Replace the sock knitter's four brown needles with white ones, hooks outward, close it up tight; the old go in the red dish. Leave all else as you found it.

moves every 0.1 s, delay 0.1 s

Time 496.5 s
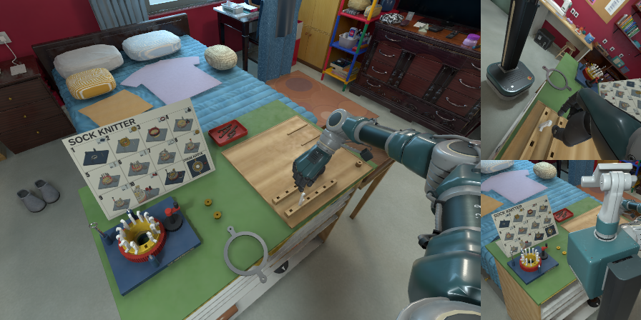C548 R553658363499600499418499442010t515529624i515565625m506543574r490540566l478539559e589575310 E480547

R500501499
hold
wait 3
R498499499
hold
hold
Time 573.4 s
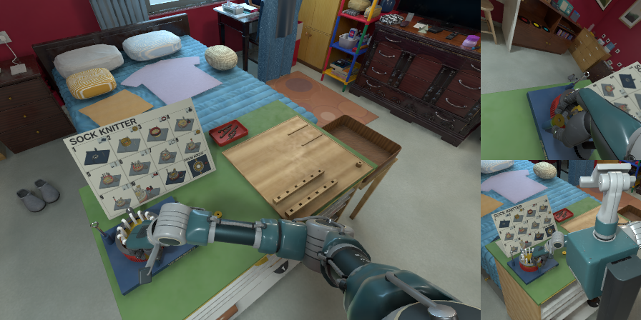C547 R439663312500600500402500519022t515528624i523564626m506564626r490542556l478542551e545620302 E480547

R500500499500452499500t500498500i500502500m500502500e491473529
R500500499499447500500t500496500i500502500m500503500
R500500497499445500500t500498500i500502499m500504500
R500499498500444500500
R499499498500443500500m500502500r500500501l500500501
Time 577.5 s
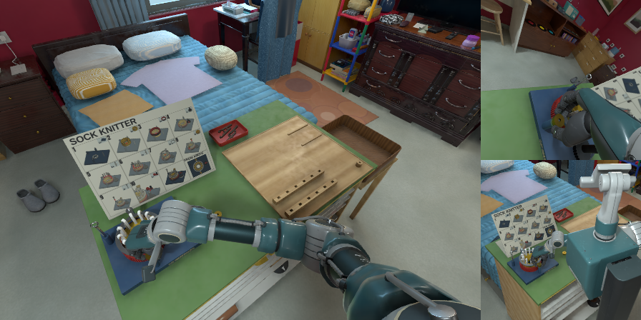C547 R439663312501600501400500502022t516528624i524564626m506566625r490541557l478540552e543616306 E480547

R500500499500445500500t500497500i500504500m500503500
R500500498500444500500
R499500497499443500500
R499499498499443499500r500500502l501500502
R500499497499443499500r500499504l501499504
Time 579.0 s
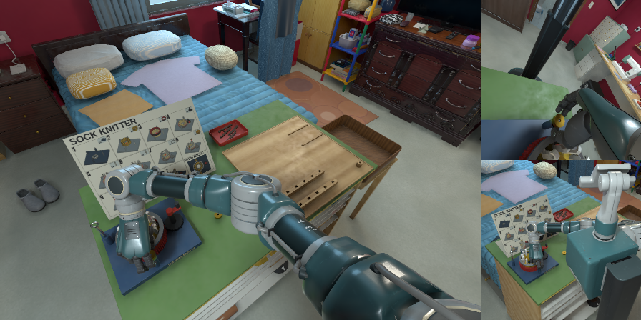C548 R440663312500600500513500401030t515524624i523569626m506569625r490540566l479539559e507599313 E480547

Ri500494500
Rt500504500i500494500m501495500
Rt500499500i500494500m501495500
Rt500501500i500498500m500499500
Rt501508498i499496498m499497498r500500499l500500499
Rt501516496i499494497m499495497r500500497l500500497
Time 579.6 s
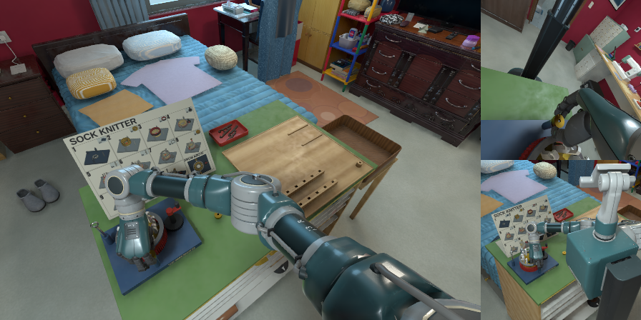C547 R440663312500600500513500401021t515527625i524562626m506564626r490540566l479539559e507599313 E480547

R500500499500505500500t502519495i499492497m500493497l501500497
R500500498500524500500t501517495m500492497r500500497
R499500498500543501500i499491497m500491497r500500497l501501498
R500500499500554501500l500500498e552519503
R499499499500556501500r500500497l500500498
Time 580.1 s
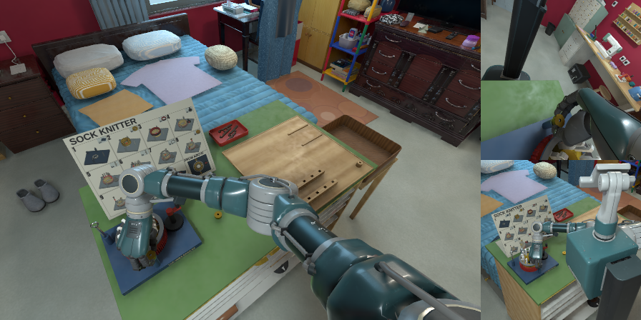C548 R440663312500600501475501403018t515530624i524561625m506563625r491540562l479540556e516602313 E480547

R499499499499557500500r500500497l500500498
R499500499499557501500
R499500499500556501500t502516495m499491496r500501497l500501498
R499499499500554501500
R499499499500554500500
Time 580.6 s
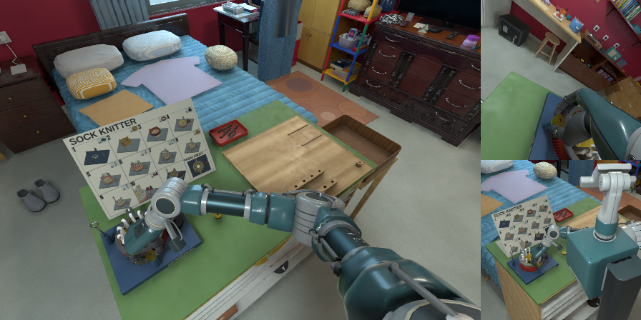C547 R439663312500600500406500466018t515530624i524561625m506564625r491540558l479540553e539611311 E480547

R499499499500552500500r499501499l500501499
R499499500500536501500
R499499500500516501500
Rt503516495r500501499l500501499
hold
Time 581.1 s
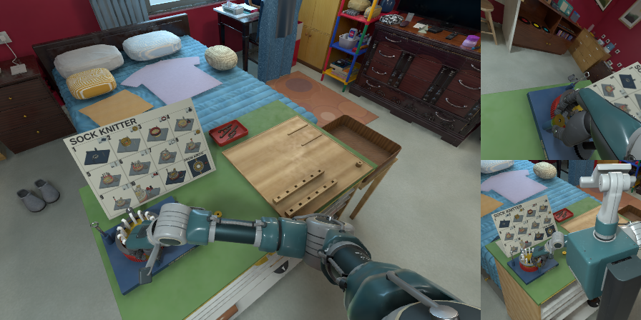C547 R439663312500600499403500525018t515530624i524561625m506563625r490541557l478541551e545620302 E480547

hold
Rt501509498i499495499m500495499
R499499499501496499500t500501500i500499500m500499500
R499499499501479499500t500499500i500501500m500501500r500500501l500499501
R500500499500460499500t500499500i500502500m500502500
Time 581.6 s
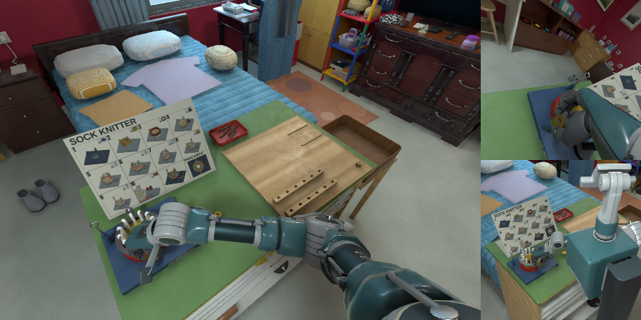C547 R439663312500600500402500521020t516528625i525562626m506564626r490542556l478542551e544620302 E480547

R501500500500449500500t499499500i500502500m500503500e489472528
R500500500500446500500t499498500i500502500m500503500
R500500498500445500500t499497499i500503499m500504499
R500499498499443500500
R500499498499443500500t500499500m500502500
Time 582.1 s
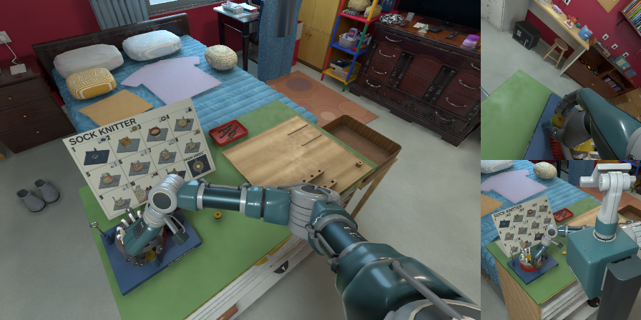C548 R439663312500600501421501438027t515525624i525566625m506568625r490542557l478541552e537608313 E480547

R499499498499443499500i499502500r500500503l500500502
R500500498500443499500r500499504l501498505
R500500498500444499500
R500500498500460499500r500497504l500500502
R500499498500481499500r500498503l500500502
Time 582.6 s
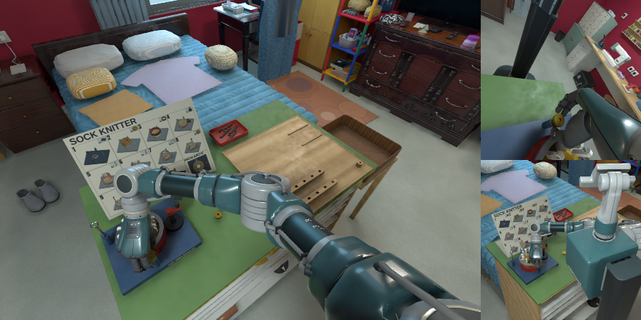C548 R439663312499600500509500400029t515525624i524569625m506569625r490540562l478539556e509599313 E480547

Rr500499503
hold
Rl500500502
Rr500501501
Rt500502500m500498500r500501502l501500502
Rt500505500i500497500m500495500
hold
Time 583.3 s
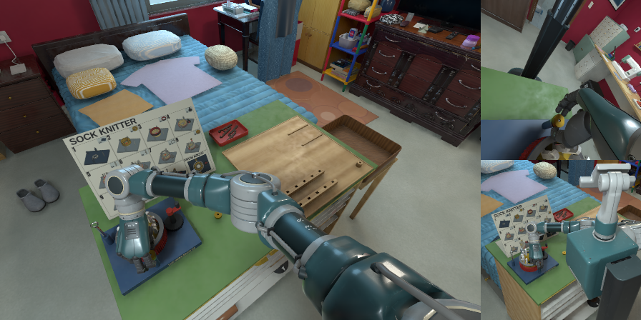C548 R440663312500600500513500401029t515525624i524569625m506569625r490540565l478539559e507598313 E480547

Rt500505500i500496500m500495500
Rt500499500i500496501m500495500
Rt500499500m500499500
R500500498500501500500i500495500
R500500499500517500500t500507499i500498499m500497499r500500499
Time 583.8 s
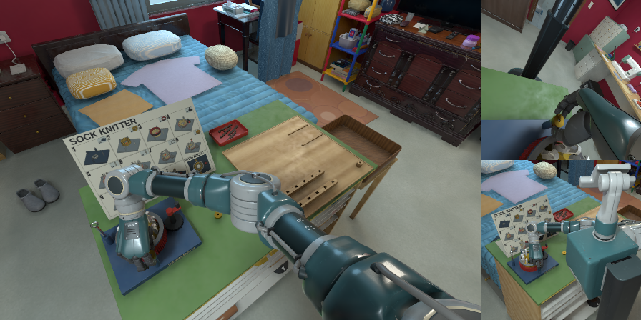C548 R439663312500600500513500401022t515526625i524564626m506564626r490540566l479539560e507598313 E480547

R500500499500538500500t501514497i499496498m500494498r500500497l500500498e537512506
R500500499500553501500t501517496i499495498m500493497
R500499499500557501500t503516495i499494498m500493497r500500497l501500497
R500499498500557501500t503517495i499493498m500492497r500500497
R500499498500557501500i498492498l501500497
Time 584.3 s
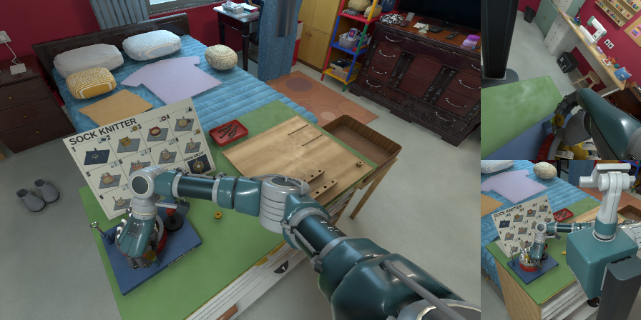C548 R439663312501600501444501417018t514530624i524563625m506563625r490540563l479539557e530606314 E480547

R499499498499556501500m500491496r500500497
R499499498499555501500t504516495r500500497l500500498e532523480
R499499498500554501500l500500498
R499499497500554501500i499491497r499501497l500500498e512532467
R498499498500541501500
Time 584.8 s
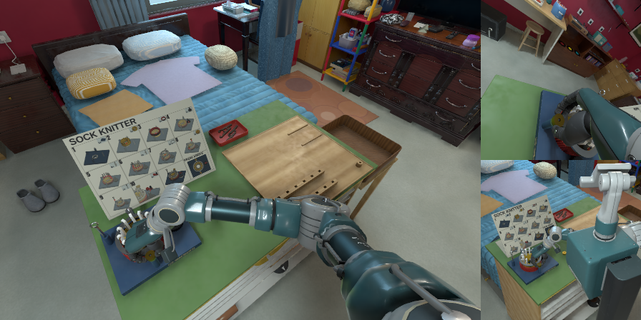C548 R439663312501600500400501497018t515530624i524564626m506563625r491540559l479540554e544617304 E480547

R498499498501522501500l500501498
hold
Rm499492497r500501499
hold
Rt502512497i499495498m500494498l500501499
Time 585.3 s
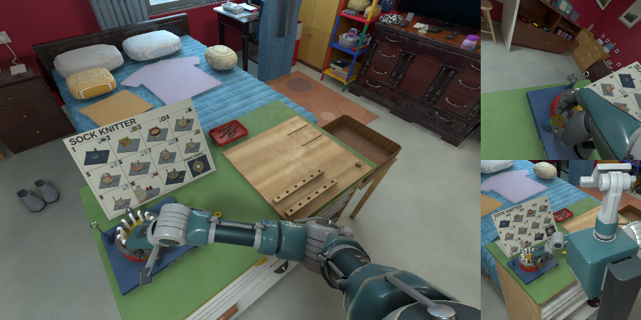C548 R439664312500600500403500525018t515529624i524563625m506562625r490541557l479541552e544621300 E480547

Rt501504499i500498499m500499499l500501500
R499499498500495500500t500499500i500501500m501501500r500499500l500500501
R499499498500476499500t500499500i500501500m500502500l500499501
R499500498500458499500t500499500i500502500m500502500
R500500500500449499500t500498500i500503500m500502500
